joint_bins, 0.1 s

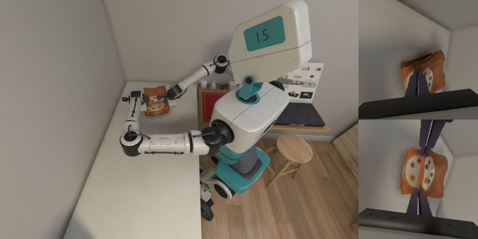R joints 102 -13 -109 74 -109 80 26, 550 96 883, 58 -14 -80, 72 -37 59, 5. L joints 91 55 -95 93 92 -48 -83, 612 217 884, 46 -39 -80, 72 -37 59, 4. Torso joints 290. Base. Camera -134 578 1675, 48 -43 -77, -65 -76 1

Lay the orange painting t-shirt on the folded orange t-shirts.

127 128 129 128 129 128 128 8 129 128 127 129 128 125 128 3 128 128 128 128
